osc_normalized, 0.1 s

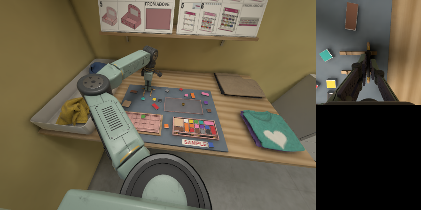R 816 157 841, 0 12 -99, 100 1 0, 8. Base. Camera 233 10 1344, 64 8 -76, 13 -99 0

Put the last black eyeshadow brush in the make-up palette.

[0.000, 0.000, 0.030, 0.000, 0.000, 0.000, 0.99, 0.000, 0.000, 0.000]
